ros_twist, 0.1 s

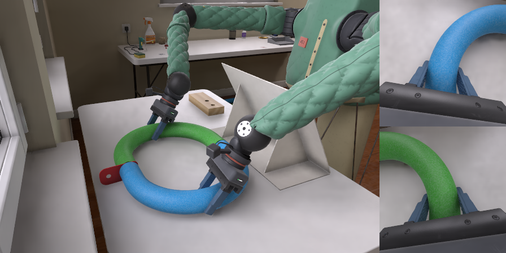R 870 110 25, 55 15 -82, 26 -97 0, 56. L 804 524 25, 56 3 -82, 5 -100 0, 56. Base. Camera 1001 1051 497, -26 -87 -43, -96 28 0

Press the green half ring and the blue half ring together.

right_twist: {linear: {x: -0.005, y: 0.012, z: 0.000}, angular: {x: 0.00, y: 0.00, z: 0.00}}
right_gripper: {position: 0.046}
left_twist: {linear: {x: 0.000, y: 0.000, z: 0.000}, angular: {x: 0.00, y: 0.00, z: 0.00}}
left_gripper: {position: 0.047}
cmd_vel: {linear: {x: 0.000, y: 0.000}, angular: {z: 0.00}}
